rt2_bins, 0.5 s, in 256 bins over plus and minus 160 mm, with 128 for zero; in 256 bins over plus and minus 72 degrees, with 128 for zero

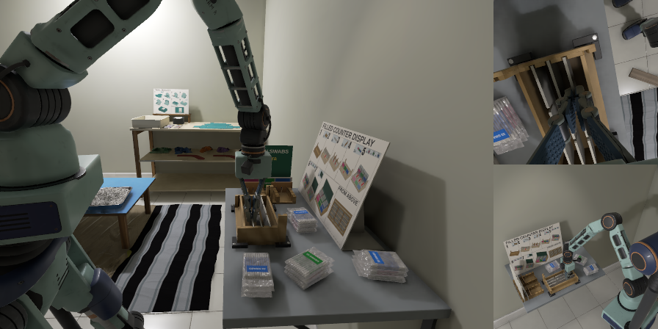R 487 62 58, 1 0 -100, -97 24 -1, 3. Base. Camera 260 -550 400, 31 91 -28, 95 -31 3

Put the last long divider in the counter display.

0 128 128 128 128 128 128 222 128 128 128
